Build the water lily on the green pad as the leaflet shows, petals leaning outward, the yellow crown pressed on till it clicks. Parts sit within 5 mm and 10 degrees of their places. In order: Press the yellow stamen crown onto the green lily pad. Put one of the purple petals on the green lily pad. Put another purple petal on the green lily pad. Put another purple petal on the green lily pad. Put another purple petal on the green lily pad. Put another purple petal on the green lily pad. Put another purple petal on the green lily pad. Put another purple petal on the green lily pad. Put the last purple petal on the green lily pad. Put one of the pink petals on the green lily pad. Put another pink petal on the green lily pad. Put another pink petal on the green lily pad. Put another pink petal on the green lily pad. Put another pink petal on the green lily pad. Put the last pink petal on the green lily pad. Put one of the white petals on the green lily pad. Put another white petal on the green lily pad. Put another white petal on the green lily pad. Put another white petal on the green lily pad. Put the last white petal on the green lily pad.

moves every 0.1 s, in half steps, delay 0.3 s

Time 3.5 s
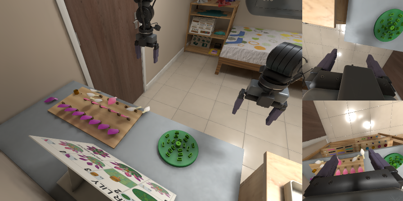C542 R495590436500600500587500451094e514505503 L587597339500600500413500549094e660573384

hold
B501495503
B502483510
B504467519
B506455526
B507449530
B507449529
B506456525
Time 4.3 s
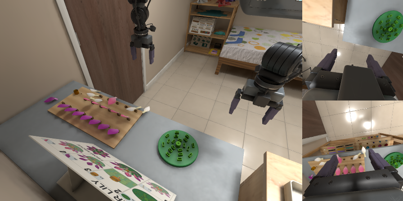C542 R486591433500600500589500454094e505505502 L583597340500600500411500546094e655573387

B504470518
B501486509
B500491506
B500482511
B500465520
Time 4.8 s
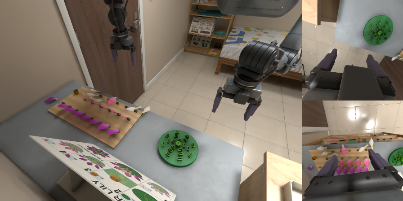C542 R466590426500600500593500463094e477505496 L570597343499600500407499537094e638573396

B500452527
B500447530
B500450529
B500460523
B500474515
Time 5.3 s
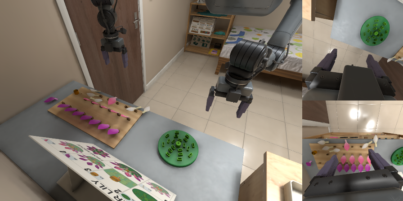C542 R453590422500600500595500469094e462505493 L563597346500600500405500531094e628573403

B500488507
B498490507
B496478514
B495462523
B494451529
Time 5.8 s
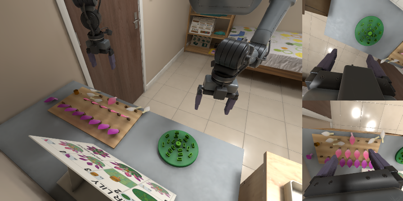C542 R441590417500600500597500475094e442505488 L556597348500600500403500525094e614573410

B493448530
B494452529
B495461523
B497476514
hold
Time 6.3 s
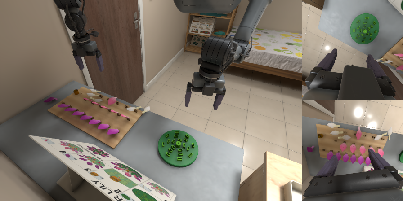C542 R425590412500600500599500485094e422505483 L546597354500600500401500516094e600573420

hold
hold
hold
hold
hold
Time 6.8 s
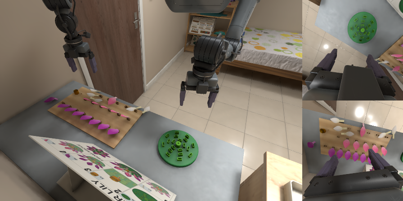C542 R420591409500600500599500488094e411505479 L543597355500600500401500512094e592573425

hold
hold
hold
R500506500e500506500 L500506500e500506500
R500522500e500522500 L500522500e500522500
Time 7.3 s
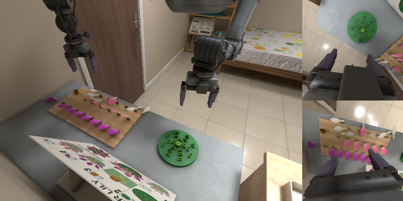C542 R420590409500600500599500488094e411505479 L543597356500600500401500512094e592573425

R500538500e500536500 L500538500e500536500
R500542500e500542500 L500542502e500542500
R500534500e500538500 L500536500e500540500
R500524500e500526500 L500524500e500526500
hold
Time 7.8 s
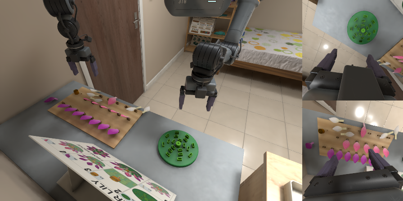C542 R420596409500600500599500488094e411509479 L542603356500600500401500512094e592578425

hold
L500500498
hold
hold
R486510509500498500460
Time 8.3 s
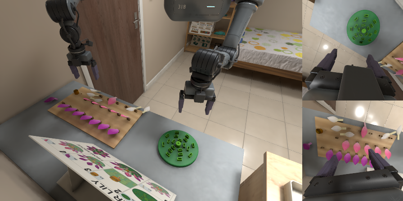C542 R420600409500600500599500488094e411515479 L542607356500600500401500512094e592583425

R470524521500498500460
R454538535500496500460
R442550542500494500460
R433556548500494500460
R427560551498494500473
R424562554498494500500
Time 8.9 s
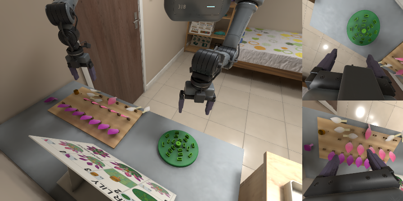C542 R414605413500600500600500490077e411509481 L542607355500600500401500512094e592583425

R424564554500494500500
R427562551500494500500
R433560548500494502500
R442554542500494502500
R454546535
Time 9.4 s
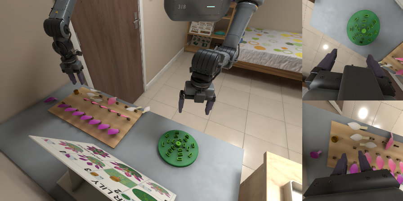C542 R394622427500600500600500496036e412506482 L542607355500600500401500512094e592583425

R468536523498498500500
R480526513
R491518504
R496512501
R500506500
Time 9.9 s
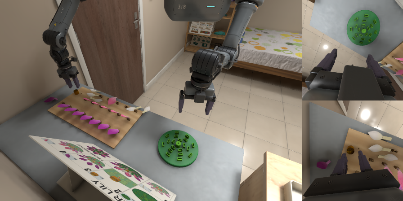C542 R379636437500600500600500500036e411515482 L542607355500600500401500512094e592583425

R500502500
hold
hold
R500514500
R502526498502498500497
R503528497
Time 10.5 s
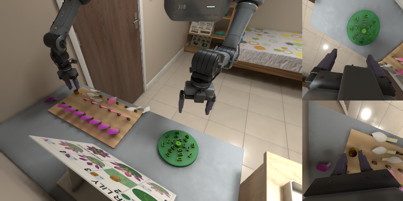C542 R378639438500600500600500500036e412518481 L542607355500600500401500512094e592583425

R502526498500500502500
R498524500
R498520502
R502512500
R500504500
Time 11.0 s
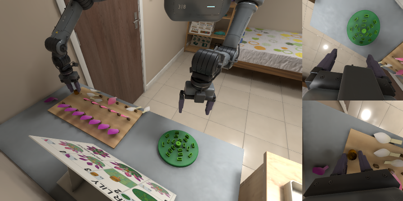C542 R378645438500600500600500501033e412525481 L542607355500600500401500512094e592583425

hold
R500500500500500500495
hold
hold
hold
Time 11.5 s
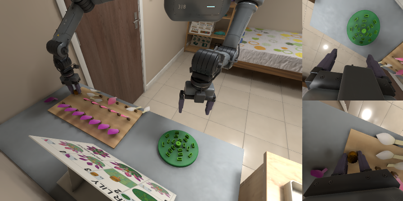C542 R378648438500600500600500501033e413527480 L542607355500600500401500512094e592583425

hold
R500500500500500500495
hold
hold
hold
R500500500500500500505
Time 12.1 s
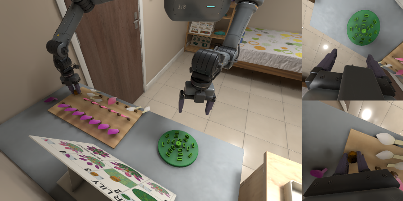C542 R378648438500600500600500501028e413527480 L542607355500600500401500512094e592583425

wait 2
R500476500
R500446500
R496416501
R498398500
R500398500
R502410500500500498500
R502430500
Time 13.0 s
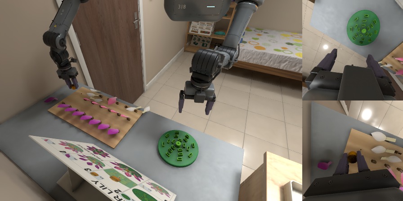C542 R378634438499600500600501501028e411516482 L542607355500600500401500512094e592583425

R500452500
R500476500
hold
hold
hold
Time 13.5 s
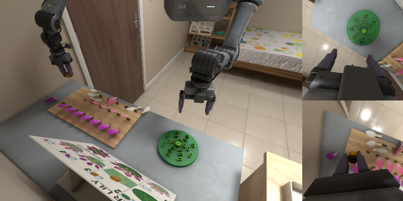C542 R378614438500600500600500501028e413495483 L542607355500600500401500512094e592583425

B499499505
B497494519
B493487537
R498498500 L498500500 B491481551
B490479556
B491481552
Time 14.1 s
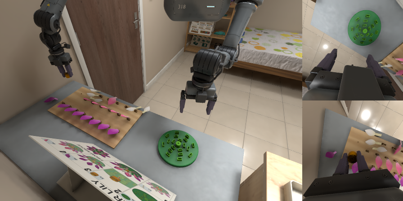C542 R378614434500600500600500503028e412495480 L545607356500600500400500510094e592583426

B493485540
B496492521
B498496511
B495494519
B491489537
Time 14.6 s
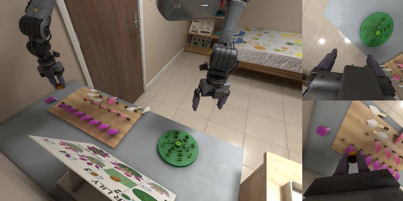C542 R380614407500600500598500522028e405495458 L558607361500600500400500491094e592583439

B487484551
B486482556
B487483551
B490488538
B495494520
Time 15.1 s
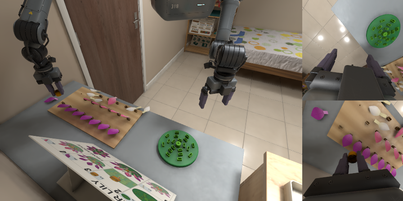C542 R384614392500600500594500533028e403495446 L567607366500600500402500480094e592583447

B497497512
B494495521
B488490539
B483486552
B482486556
